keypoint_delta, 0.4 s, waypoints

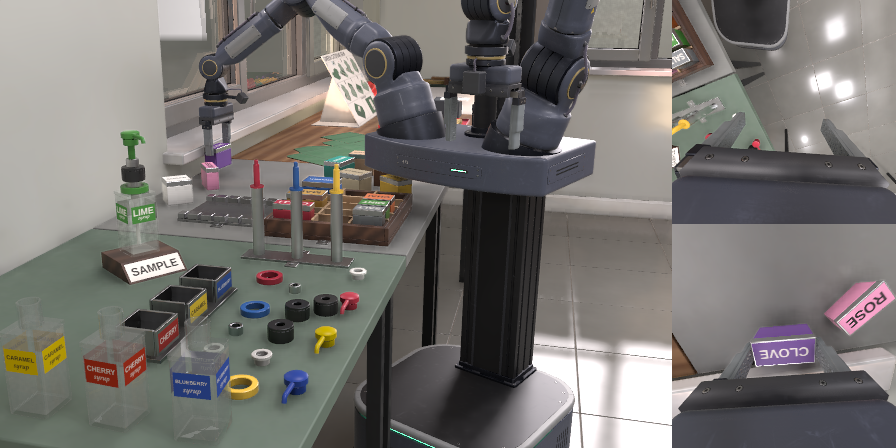R -328 414 2073, 0 100 0, -37 0 -93, 83. L 246 236 1266, 0 100 0, 77 0 -64, 110. Base. Camera 495, 0 29 96, 100 0 0

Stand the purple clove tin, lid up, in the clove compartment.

R530430440483500499517500501 L501500499499501501499500501 B500500500
